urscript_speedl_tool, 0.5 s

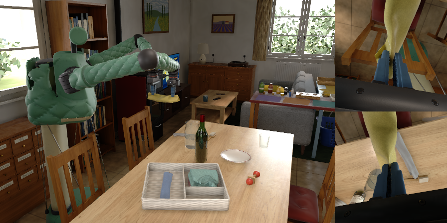R 39 489 1968, 0 100 0, 42 0 91, 3. L -106 489 2034, 0 100 0, -42 0 -91, 9. Base. Camera 811, 0 30 95, 100 0 0

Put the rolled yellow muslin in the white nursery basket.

speedl(in_tool([0.000, 0.000, 0.000, 0.00, 0.00, 0.00]), a=5) # right
rq_move(245) # right
speedl(in_tool([0.000, 0.000, 0.000, 0.00, 0.00, 0.00]), a=5) # left
rq_move(244) # left
set_base([0.000, 0.001, -0.557])
